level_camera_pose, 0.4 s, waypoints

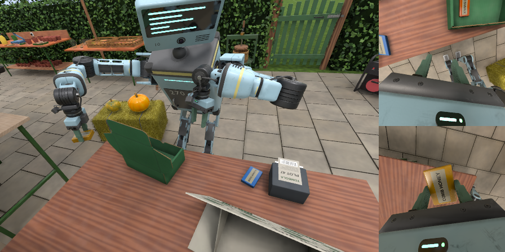R -558 510 637, -12 99 -3, -12 1 99, 58. L 1 465 618, -13 99 -10, -67 -1 74, 48. Base. Camera 657, -5 62 79, 100 9 0
R360628409488599497488501599058 L500616404487599490433499574048 B500500500

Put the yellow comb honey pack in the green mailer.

R369627411488599496478501598055 L506620400489599491431499572048
